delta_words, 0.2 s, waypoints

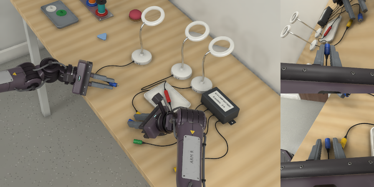R 25 1083 874, -69 55 46, 56 0 83, 27. L -62 1038 998, 97 23 -3, -21 81 -55, 13. Camera 1106, 3 74 68, 100 -4 0

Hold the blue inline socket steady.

R left 3 down 6 away 1 tipaway 0 L right 1 up 1 near 2 tipaway 4 cw 1 tipright 2 close 12
